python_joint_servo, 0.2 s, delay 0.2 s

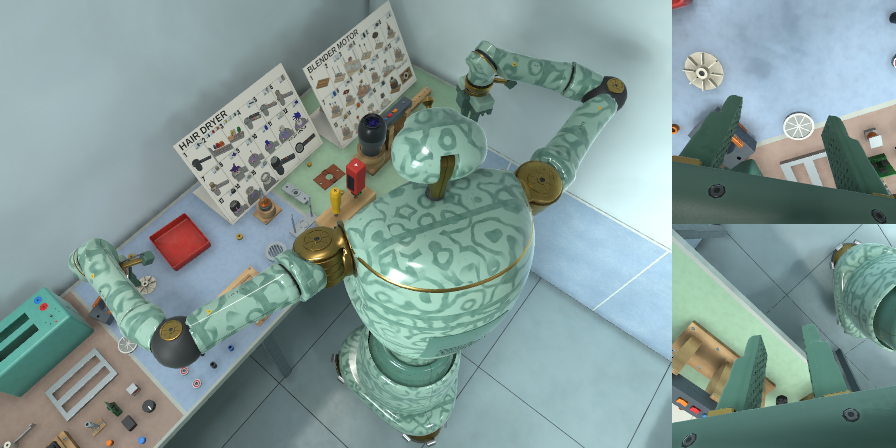R joints 113 65 -90 124 -119 120 -71, 399 -282 1047, 0 0 -100, -100 1 0, 30. L joints 81 113 -81 87 129 -100 -88, 231 687 966, 0 -1 -100, -100 6 0, 66. Torso joints 297. Base. Camera -342 318 2029, 49 -13 -86, -32 -95 -4
right.servo_j([1.970, 1.137, -1.572, 2.160, -2.081, 2.093, -1.241])
right.gripper.move(0.030)
left.servo_j([1.418, 1.972, -1.422, 1.524, 2.246, -1.745, -1.538])
left.gripper.move(0.066)
torso.move(0.297)
base.move(0.000, 0.000, 0.000)

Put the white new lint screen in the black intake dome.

right.servo_j([1.970, 1.136, -1.573, 2.159, -2.081, 2.094, -1.241])
left.servo_j([1.459, 1.834, -1.586, 1.020, 2.275, -1.650, -1.942])
